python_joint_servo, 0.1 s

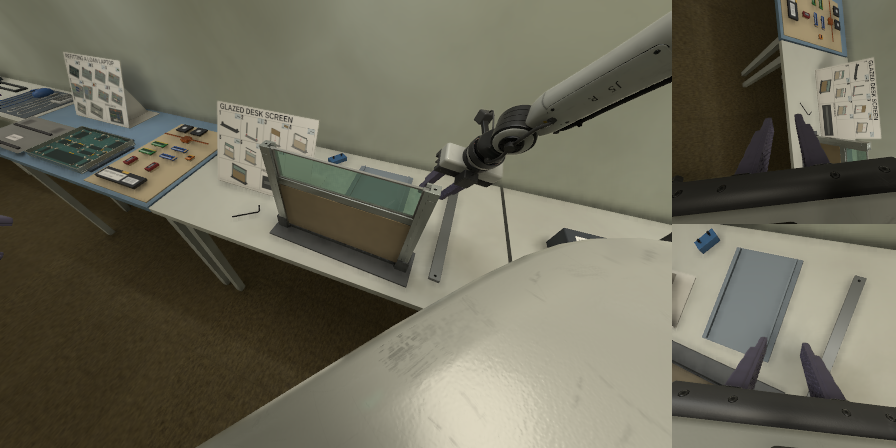R joints -20 136 -27 116 -86 9 76, 429 -496 163, 43 -8 -90, -61 -76 -23, 53. L joints 88 76 -64 123 -94 74 97, 490 273 358, 59 -25 -77, 55 -58 61, 34. Torso joints 398. Base. Head -28 50. Camera 138 -35 583, 57 -30 -77, -47 -88 0
right.servo_j([-0.358, 2.370, -0.466, 2.018, -1.502, 0.159, 1.332])
right.gripper.move(0.053)
left.servo_j([1.533, 1.325, -1.110, 2.150, -1.635, 1.300, 1.695])
left.gripper.move(0.034)
torso.move(0.398)
base.move(0.000, 0.000, 0.000)
head.move(-0.488, 0.872)

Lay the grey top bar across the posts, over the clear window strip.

right.servo_j([-0.342, 2.302, -0.455, 2.039, -1.845, 0.261, 1.650])
left.servo_j([1.530, 1.346, -1.108, 2.156, -1.636, 1.288, 1.677])
